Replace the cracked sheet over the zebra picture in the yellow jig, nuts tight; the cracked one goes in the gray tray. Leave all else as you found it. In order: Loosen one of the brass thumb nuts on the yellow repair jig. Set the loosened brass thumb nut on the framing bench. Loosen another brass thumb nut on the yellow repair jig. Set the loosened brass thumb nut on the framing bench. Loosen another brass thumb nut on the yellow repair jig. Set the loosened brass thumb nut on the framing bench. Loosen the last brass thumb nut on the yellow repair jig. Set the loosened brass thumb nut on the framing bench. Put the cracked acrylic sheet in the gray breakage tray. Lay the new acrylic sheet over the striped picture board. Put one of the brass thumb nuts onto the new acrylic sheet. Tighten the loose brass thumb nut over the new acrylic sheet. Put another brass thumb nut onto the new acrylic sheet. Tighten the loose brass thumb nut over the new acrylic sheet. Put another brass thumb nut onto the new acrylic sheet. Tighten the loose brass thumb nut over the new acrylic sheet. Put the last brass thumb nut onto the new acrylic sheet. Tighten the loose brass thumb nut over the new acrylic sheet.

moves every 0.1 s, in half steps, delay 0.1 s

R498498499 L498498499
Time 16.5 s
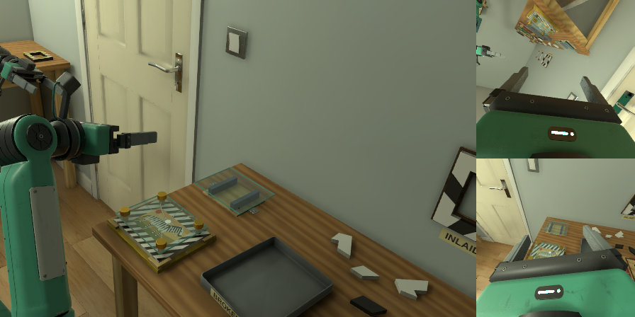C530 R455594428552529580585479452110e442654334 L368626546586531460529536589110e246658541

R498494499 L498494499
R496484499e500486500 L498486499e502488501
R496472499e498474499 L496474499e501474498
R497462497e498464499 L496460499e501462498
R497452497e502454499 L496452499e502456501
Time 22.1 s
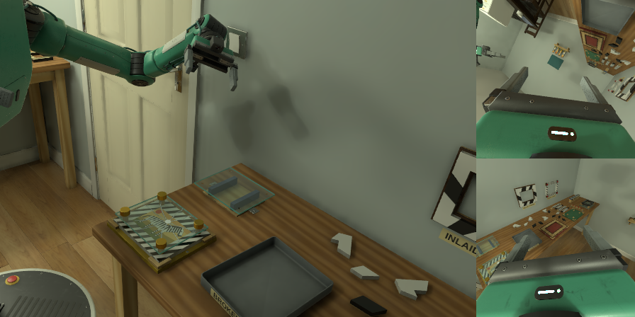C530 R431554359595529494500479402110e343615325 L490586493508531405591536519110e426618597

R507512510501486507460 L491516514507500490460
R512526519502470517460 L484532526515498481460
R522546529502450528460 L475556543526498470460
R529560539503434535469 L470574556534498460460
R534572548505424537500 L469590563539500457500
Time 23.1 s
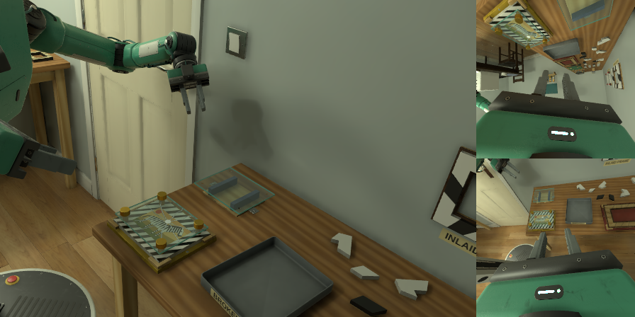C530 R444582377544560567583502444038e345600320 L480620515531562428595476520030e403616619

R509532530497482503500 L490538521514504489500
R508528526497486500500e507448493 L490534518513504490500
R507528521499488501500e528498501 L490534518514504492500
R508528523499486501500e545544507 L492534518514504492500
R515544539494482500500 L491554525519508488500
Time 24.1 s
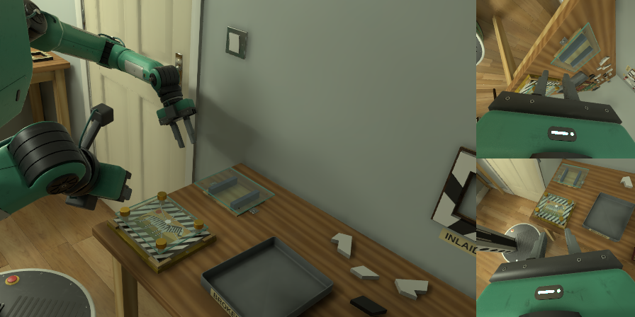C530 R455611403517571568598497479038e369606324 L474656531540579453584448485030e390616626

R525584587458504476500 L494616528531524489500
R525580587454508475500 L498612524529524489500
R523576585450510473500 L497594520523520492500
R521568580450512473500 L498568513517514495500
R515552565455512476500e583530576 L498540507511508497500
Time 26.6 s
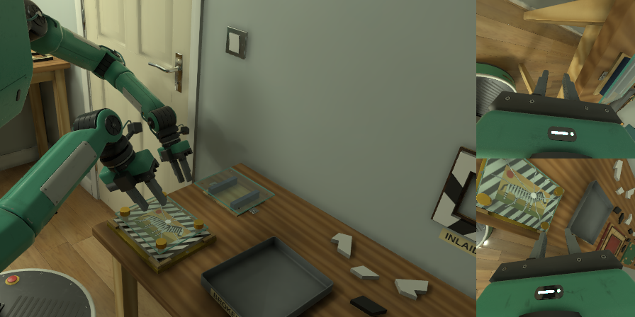C530 R465643439549587509587452489038e408614348 L473692539540587470569450448030e389625622

Re519428488
Re517426489
R499498501e519426493
Re518428499
Re517430503
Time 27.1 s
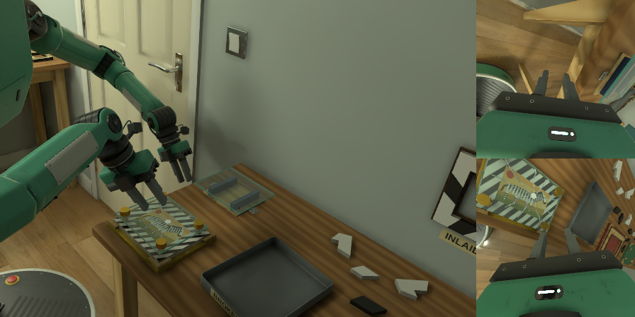C530 R465643439549587509587452489038e413594344 L473692539540587470569450448030e389625622

R497496500e515428505
Re515426507 Le503502497
Re515426513 Le504502496
Re515426519
Re514424520
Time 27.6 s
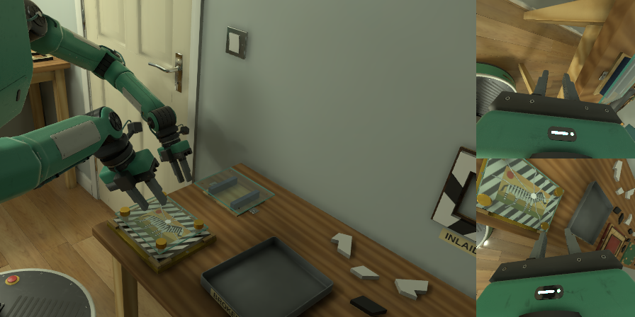C530 R465643439549587509587452489038e417574345 L473692539540587470569450448030e389625622

Re512424524
R499498501e513424531
Re513424537
Re512422541
Re509426544
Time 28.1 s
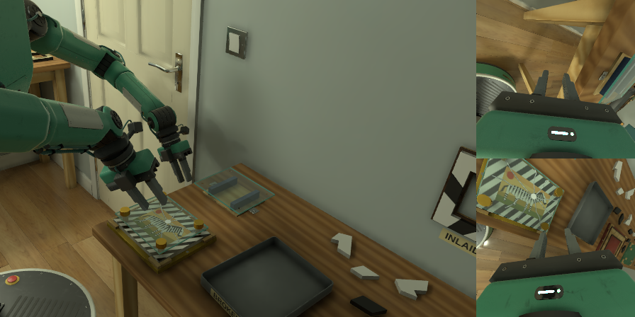C530 R465643439549587509587452489038e420553353 L473692539540587470569450448030e389624622

Re506450533
hold
hold
hold
R499502499508518503500e502534484
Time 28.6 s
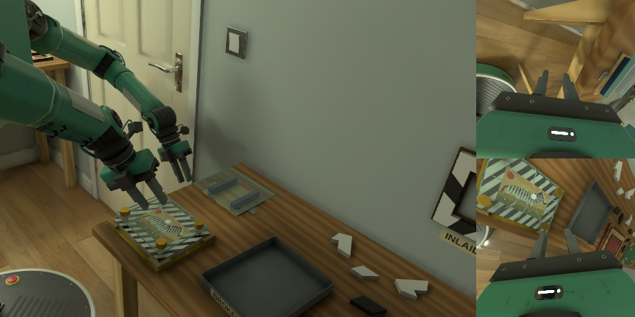C530 R465643439549587509587452489038e421542359 L473692539540587470569450448030e389624622

R499508499517538509500e501572466
R502514496526558516500e502582470
R502518496535576519500e502564479
R501520499539588521500e504550490
R501522499538594522500e507546499
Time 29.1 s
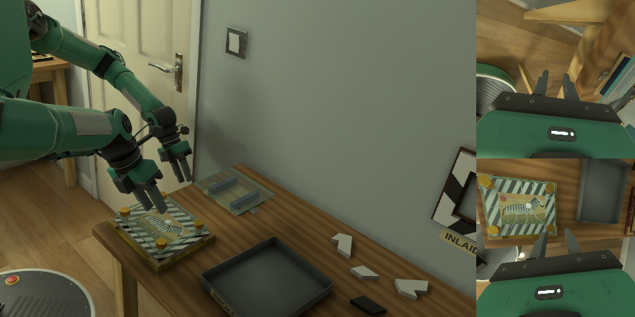C530 R466647438541591506573472438038e421556353 L473692539540587470569450448030e389624622

R501522499535596522500e510542504
R501522499532598522500e508542503
R503522497528600520500e508540503
R501522499525600520500e510536507
R501520499521602519500e512530513
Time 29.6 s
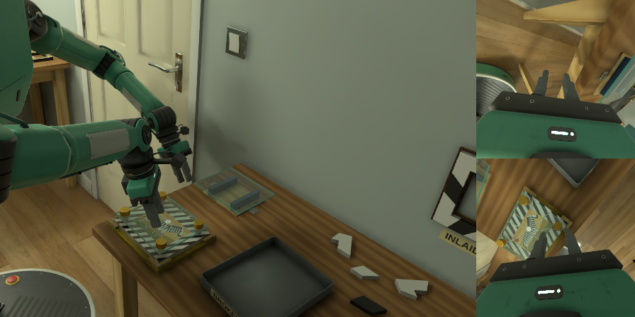C530 R467653438525597503493506400038e423568353 L473692539540587470569450448030e389625622

R501522499518602519500e511532512
R503522500515602519500e511532512
R503520497511602517500e511532514
R501520499508602517500e511526514
R501520499507596516500e510520513
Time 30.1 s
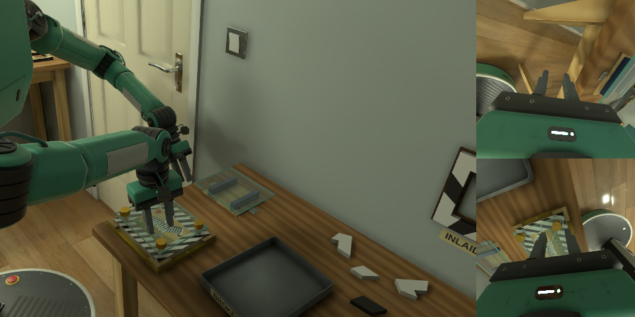C530 R468659438509600500413508452038e426576356 L473692539540587470569450448030e388624622

R500518500504578513500e507520510
R499516499501556510500
R499520499500532506500
R499522499
R499514499500502500500
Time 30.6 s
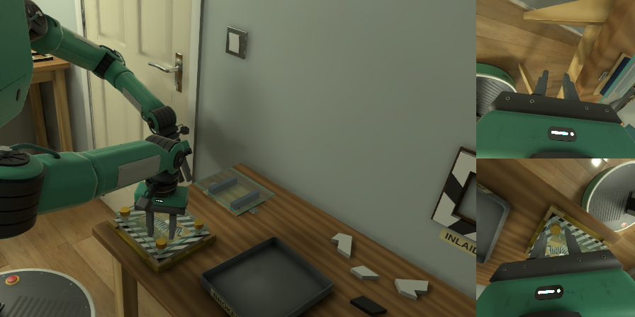C530 R468665438500600500400500506038e428581358 L473692539540587470569450448030e388624622

hold
hold
R497498500
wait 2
R499508499
R496518498
R496520498
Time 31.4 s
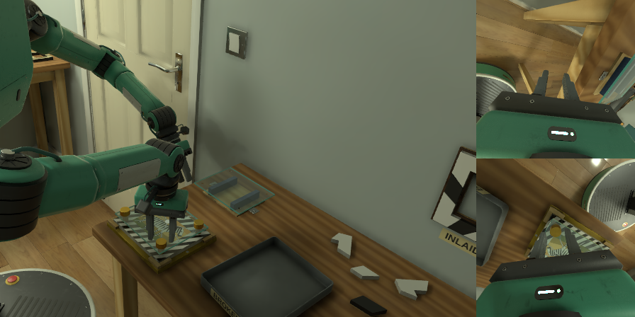C530 R468667438500600500400500506038e428583359 L473692539540587470569450448030e388624622

R499518499
R499510499
hold
hold
R499498499501452499462
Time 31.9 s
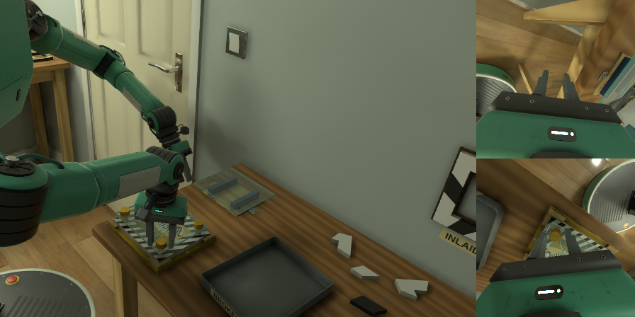C530 R468671438500600500400500506038e428585359 L473692539540587470569450448030e388624622

R499498499501404499500e504490504
R497498500500388500500
R497498500499386499500
R497498500499386499500e506486506
R497498500500386500500
